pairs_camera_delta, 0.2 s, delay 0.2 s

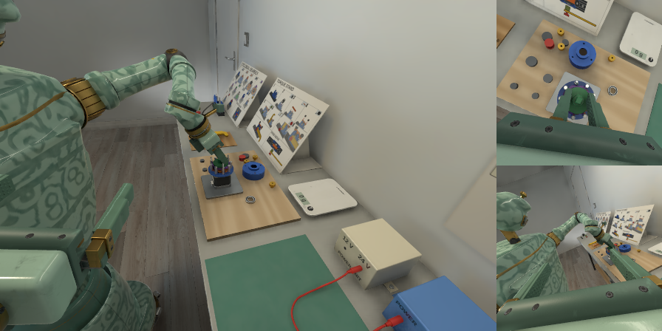R -197 29 242, -11 -49 87, 98 9 18, 110. L -85 -26 717, 39 59 71, 53 49 -70, 28. Camera 1322, 5 -83 -55

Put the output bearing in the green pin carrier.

R: position x=+0 y=+0 z=+0 | L: position x=+5 y=-20 z=-17 rotation rx=+0.5 ry=-0.7 rz=-0.7
